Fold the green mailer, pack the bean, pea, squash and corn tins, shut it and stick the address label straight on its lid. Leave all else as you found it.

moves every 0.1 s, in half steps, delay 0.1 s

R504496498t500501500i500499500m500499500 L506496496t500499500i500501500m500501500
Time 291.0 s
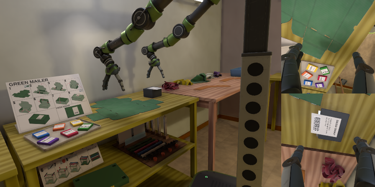C513 R529552646500600500415500553126t500425646i512574647m488574647e579466605 L455552532500600500585500448126t500575645i512426647m488426647e509458504

R496500504504500506500t500509500i500491500m500491500 L514496497506512496500t500491500i500509500m500509500
R483504515511498515500t500512500i500488500m500488500 L524496498517528489500t500488500i500512500m500512500
R483506513514492525500t500511500i500489500m500489500 L534496497525544482500t500489500i500511500m500511500
R494506503511482529500t500510499i500490499m500490499 L540498497530552477500t500489500i500511500m500511500
R511504485507472532500t500511500i500489500m500489500 L542498498532556477500t500489500i500511500m500511500
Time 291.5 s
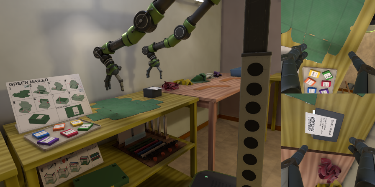C513 R526553648492600505414490550106t500438646i512561647m488561647e581468604 L458552532508599508576500435107t500563646i512439647m488439647e511462502

R524500472505464534500t500511500i500489500m500489500 L544498498534556479500t500489500i500511500m500511500
R535498461503456534500t500512500i500488500m500488500 L544500498537556481500t500489500i500511500m500511500
R544496450501450530500t500511500i500489500m500489500 L542500498537558485500t500489500i500511500m500511500
R549498444496446528500t500511500i500489500m500489500 L542500500537558489500t500489500i500511500m500511500
R551498439494444527500t500511500i500488500m500488500 L544500502538558495500t500489500i500511500m500511500
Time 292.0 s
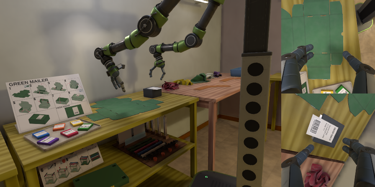C513 R531553642469595501408469525072t500455646i512544647m488544647e597485592 L466552533528593525545510411073t500546646i512456647m488456647e515468498

R551500437494442525500t500512500i500488500m500488500 L546500502540556501500t500489500i500512500m500512500
R551500437494440525500t500512500i500488500m500488500 L550502502541556507500t500488500i500512500m500512500
R551502437496440524500t500512500i500488500m500488500 L552502502541556511500t500488500i500512500m500512500
R551502437496440524500t500513500i500487500m500487500 L552502502541554515500t500487500i500513500m500513500
R551502437496442524500t500504499i500497499m500497499 L552500502542554517500t500497499i500502499m500502499
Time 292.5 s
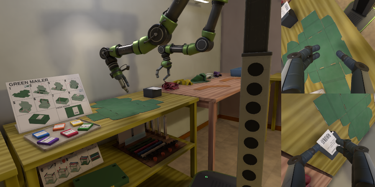C513 R541553628455587480414452485033t500475646i512525647m488525647e616495578 L476553534539584538504539408035t500526646i512475647m488475647e530483491

R549500438496442524500t500513496i500490497m500490497 L552500504542554517500t500490497i500507498m500507498
R549502438496440524500t500503499i500498499m500498499 L550500504542554519500t500495500i500505500m500505500
R549502438498440524500t500512497i500491498m500491498 L550502504542552521500t500492498i500506499m500506499
R549502438498440524500t500499502i500499502m500499502 L550502504542552521500t500485494i500513496m500513496
R549502438498442524500t500505499i500496500m500496500 L550502504540550523500t500498500i500502500m500502500
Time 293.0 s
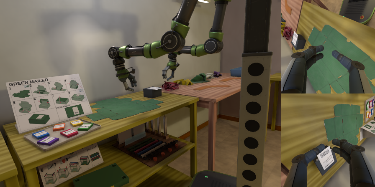C513 R551553615454578458436438454013t500486643i512516645m488516645e627498569 L486553535544577546466562429014t500514643i512484645m488484645e545491483

R540500450498452520500t500513495i500490497m500490497 L540502503532540519500t500493498i500506499m500506499
R526500470t500496501i500501500m500501500 L526500500521526512500t500508504i500495503m500495503
R511500487501486506500t500492503
hold
R500500498i500503501m500503501 Li500498500m500498500
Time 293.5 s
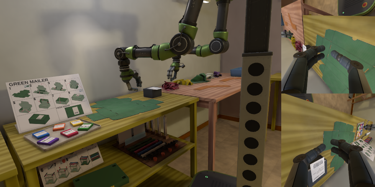C513 R556554608457574449453433443017t500482645i512516646m488516646e631498565 L492553536546574548449567447018t500518645i512483647m488483647e552494480

hold
hold
hold
R504496498 L504498498
R504496496 L506498497
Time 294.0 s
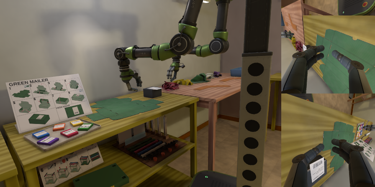C513 R556554608457574449453433443019t500481646i512517646m488517646e632498565 L492553536547574548449567447019t500518645i512482646m488482646e552494480

hold
R504498498
hold
hold
B500503499
B501510496
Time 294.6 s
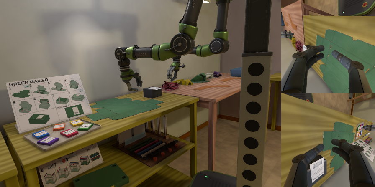C513 R556553608457574448453433443019t500481646i512517646m488517646e632498564 L492553535547574548449567447019t500518645i512482646m488482646e552494479

B503520492
B505531487
B507542483
B508550480
B509555478
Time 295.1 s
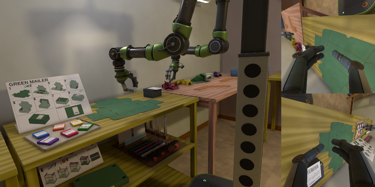C513 R550553597454574451450433446019t500481646i512517646m488517646e623498549 L482553528549574546446567449019t500518645i512482646m488482646e539494469

B509559477
B510562475
B510562475
B510560476
B509556477
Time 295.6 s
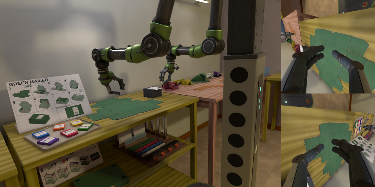C513 R536553578450574455445433450019t500481646i512517646m488517646e604498524 L461553516553574541441567455019t500518645i512482646m488482646e513494452

B508551479
B507544482
B506536485
B504526489
B502515494
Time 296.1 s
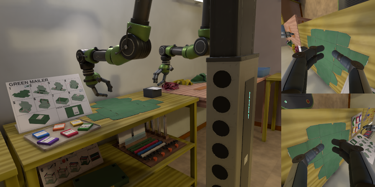C513 R525553566448575459441433454019t500481646i512517646m488517646e590498508 L447553509556574538439567459019t500518645i512482646m488482646e495494442

hold
hold
hold
hold
hold
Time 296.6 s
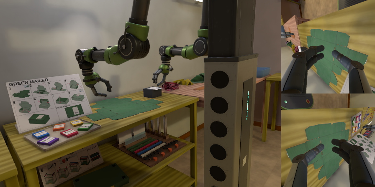C513 R526553567447574459442433454019t500481646i512517646m488517646e590498507 L447553509556574537438567459019t500518645i512482646m488482646e494494441

hold
R498500496 L498502496
R502510498e498512502 L502510498e498510502
R504526500e498528502 L504526500e498528502
R504546500e498544502 L504544500e498544502
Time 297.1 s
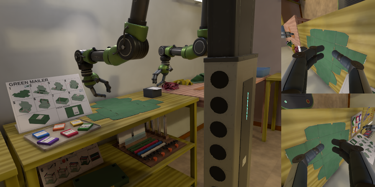C513 R525555566447574459442433454019t500481646i512517646m488517646e590500507 L446555509556574538439567459019t500518645i512482646m488482646e494496441

R502560500e498552502 L502560500e498552502
R500564498e498556502 L502562498e498554502
R500560498e498556502 L500560498e498554502
R502558498e500556502 L502558498e498554502
R502554498e500556502 L502554498e498554502
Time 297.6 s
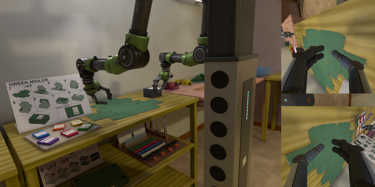C513 R525566566447574459442433454019t500481646i512517646m488517646e590508507 L447566509556574537439567459019t500518645i512482646m488482646e494504441

R502552498e500556502 L502552498e498554502
R502542500e498556502 L502542498e498556500
Re498540502 Le498540500
hold
hold
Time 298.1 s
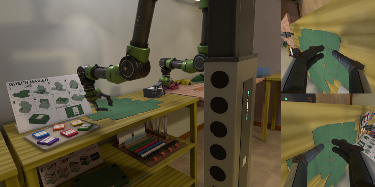C513 R525575566447574459442433454019t500481646i512517646m488517646e590520507 L447575509556574537439567459019t500518645i512482646m488482646e494516441

hold
L502502500
hold
hold
R502534504 L501532506
R503566508 L501564512
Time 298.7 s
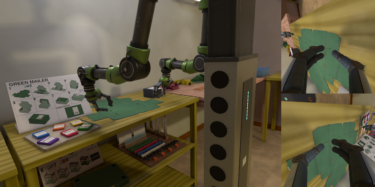C513 R525575566447574459442433454019t500481646i512517646m488517646e589520508 L447575509556574537438567459019t500518645i512482646m488482646e494516442

R503578506 L503576512
R498568502 L505568510
R496548498 L506548505
R493534493 L510534505
R489518487 L517518509
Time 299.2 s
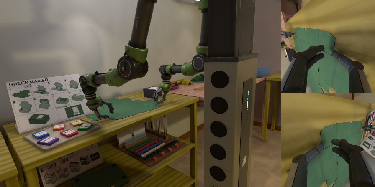C513 R525587567447574458442433454019t500481646i512517646m488517646e588520509 L447587511556574537439567459019t500518645i512482646m488482646e492515444

R485508483 L521508512
L517504509t500502501
R495502490t500497501 L510502501t500503501
R503504488498498500500t500498501 L517504491500498498500t500502501
R511504483498494500500t500498501 L528504476500494498500
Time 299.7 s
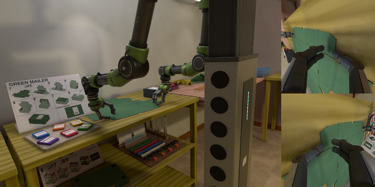C513 R523589566447575460441434454018t500482645i512517646m488517646e588520509 L449589512555575537438567459019t500518645i512482646m488482646e493515444

R520504474498490500500 L546504456500492498500t500502501
R529504465498488500500 L561504443500488498500
R535504459498488502500t500497502 L571504434500488498500
R535504459498488502500 L572504432500488498500
R531504463498488500500t500496502 L565504440500488498500
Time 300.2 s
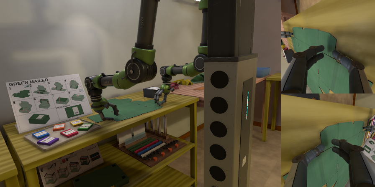C513 R528589562450575456444434450018t500482645i512517646m488517646e591520505 L457589504552575541440566454020t500519645i512482646m488482646e505519433

R526506470498490500500 L554504449500490496500t500502502
R521506482496492500500 L533506463
R517508492 L516508475
R512508497 L505508486
Rt500494502 L503506490t500505501
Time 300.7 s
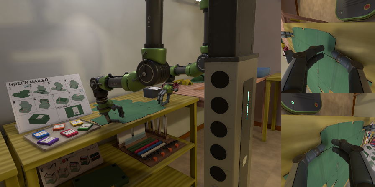C513 R532589559452575453448433447017t500483645i512517646m488517646e593520502 L464589496550575544443567451018t500517645i512482646m488482646e512520427

Lt500507502
Rt500491503 L503502494500500500500t500508502
Rt500490503 L504502496t500509502
Rt500489503 Lt500510502
Rt500488503 L502502498t500510502
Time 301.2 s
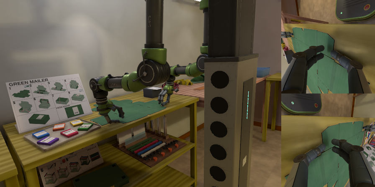C513 R532589559452574453448433447015t500485645i512517646m488517646e592520503 L464589495550574544444567452016t500515645i512482646m488482646e512520427

R500504498500502498500 L496504500t500511502
R496504494t500487503 L498504504t500511503
R489504487t500486503 L507504511t500512503
R485500483t500486503 L511498515t500513503
R487494485t500487503 L511490513
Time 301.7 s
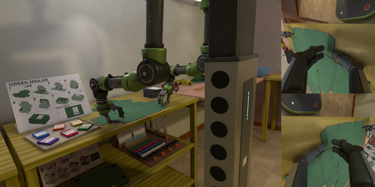C513 R532589558453575454447434447018t500482645i512517646m488517646e592520503 L464589496550575544444567451018t500517645i512482646m488482646e512520427

R489480487 L511476511t500511503
R487460485 L513458511
R487454485t500495501 L513454511t500504502
Rt500501500 L510464505t500498500
R497480492t500507499 Lt500493499
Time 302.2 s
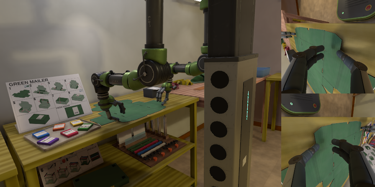C513 R529583556453575453446434447033t500467648i512517646m488517646e593520501 L466583498550575543444566451033t500532648i512482646m488482646e513520426

Rt500510498 Lt500490498
Rt500513498 Lt500488498
Rt500515497 Lt500486497
Rt500516497 Lt500485497
Rt500516496 L504500504t500485496
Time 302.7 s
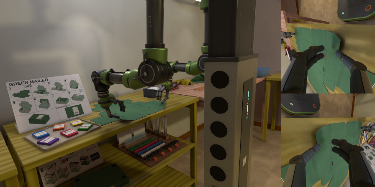C513 R530581556453575454446434447028t500472647i512517646m488517646e594520501 L466581498550575543443566451028t500527647i512482646m488482646e513520426

Rt500516496 Lt500485496
Rt500516496 L506502503t500486496
R502514500t500514497 L500514496t500487497
R513530509t500513497 L489530487t500489498
R515544511 L485544485
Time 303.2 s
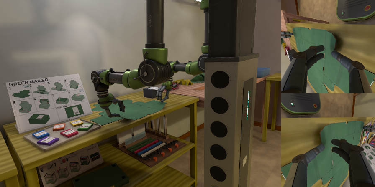C513 R531582557453576454446434447016t500484644i512517646m488517646e593520501 L465582497549575543443566451017t500516644i512482646m488482646e513520426

R513550507t500506499 L489548489t500495500
R502538496t500502500 L500538498t500498500
R491520487t500500501 L515520509t500500501
R484494481t500499501 L521494514t500501500
R482470479t500501500 L523470516t500499500
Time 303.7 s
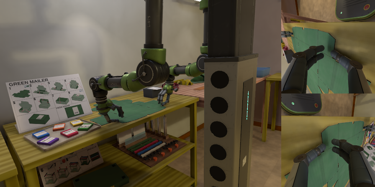C513 R532589558453575453447434448017t500484645i512517646m488517646e593520502 L463589496550575544444566451018t500517646i512482646m488482646e512520427

R476452474t500503499 L528452522t500496499
R467440467t500508498 L537440529t500492498
R454442454t500512497 L550442542t500488497
R441450441t500517496 L563450553t500483496
R430468430t500523495 L574470564t500478495
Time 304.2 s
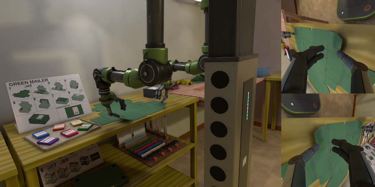C513 R527577554454578456444437446036t500464648i512517646m488517646e594520501 L468576500547578542442563449036t500535648i512482646m488482646e514520426

R419492423t500529494 L585492573t500472494
R498504504500500500500t500523495i500507500m500507500 L494504503500500500500t500476495
R525504532t500499501 L457504472496498502500t500497501
Rt500488505 Lt500506504
Rt500486504 Lt500510504
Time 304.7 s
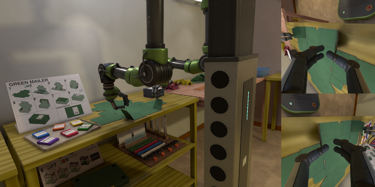C513 R523574553455579458443438445016t500490642i512523646m488523646e595520500 L469574503546578542441562448006t500505641i512482646m488482646e514520426

Rt500486503 Lt500512504
Rt500489502 Lt500511503
Rt500499501i500499500m500499500
R515500513496498502500t500503501i500496500m500496500 L489500487504502496500
R534500527491498507500 L473498470507504491500
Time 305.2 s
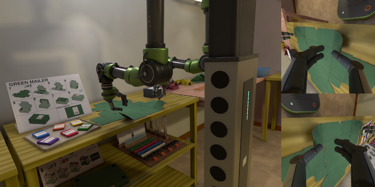C513 R525574553455579458444438445029t500478645i512524646m488524646e595520500 L469574502546578542441562448019t500518645i512482646m488482646e514520426

R545516532489498509500i500496500m500496500 L467514461507504491500
R544540526t500501500i500499500m500499500 L471538460505502494500
R519556506t500506498i500496499m500496499 L492554481
R489558483t500501500i500501500m500501500 L519556508
R467528467t500504498i500497499m500497499 L537528531
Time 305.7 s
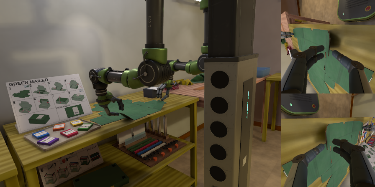C513 R530581557452574453447433448018t500484645i512519646m488519646e593520501 L465581497551574544444567452020t500519645i512482646m488482646e513520426

R458490457t500497501i500499501m500499501 L546488540
R456464456 L550464542
R454458454 L552458542
R452466452 L554468544
R449480448 L554480548
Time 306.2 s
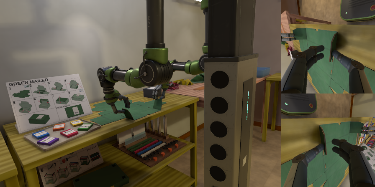C513 R521577548452575454446433448020t500480646i512518647m488518647e595520500 L475577505550575544443567451020t500519646i512482646m488482646e514520425

R447496448 L554496548
R447510448 L552510548
R450524452 L550524544t500499500
R454534456 L548534542
R463546463t500501500 L539546535
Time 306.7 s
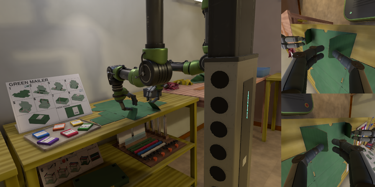C513 R510579539452575453447433448021t500480646i512518647m488518647e595520501 L485579515550575544444567451020t500519646i512482646m488482646e514520427

R474556472 L530556526t500499500
R485548483 L519548514
Rt500501500
R500482498 L502482498
R504434502t500498501 L497434494
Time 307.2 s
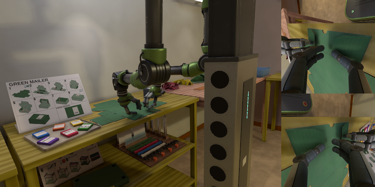C513 R507586535452574453447433448017t500484645i512518647m488518647e594520503 L488586519550574544444567451017t500516645i512482646m488482646e513520429

R504398520t500497500 L480398496t500502500
R504388544500504500500t500498500 L456388502500496500500t500502500
R494412577500508500500 L425412512500492500500t500501500
R483450606500510500500 L394450525500490500500
R475480631500510500500 L373482535500490500500
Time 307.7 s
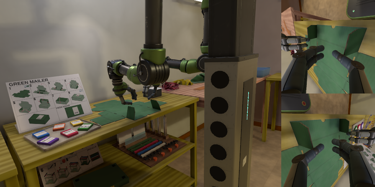C513 R507569543451574455445433449020t500481645i512518647m488518647e592520504 L481569519549574545445567450020t500519645i512482646m488482646e511520430

R472498641500510500500 L361498540500490500500
R472510643500510500500 L359510540500490500500
R476522641500512500500 L363520536500488500500
R481536636502512500500 L366536529500488502500
R487550634502514500500 L370550525500488502500
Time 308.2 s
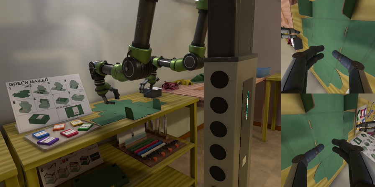C513 R500571575447574458442433455020t500481645i512518647m488518647e575517523 L450571528546574549450567446020t500519645i512482646m488482646e493515448

R489560631502514500500 L369560521500486502500
R489566629502514500500 L371566521500486502500
R492566599 L401566514
R495562557 L443562509
R498552518 L482552504
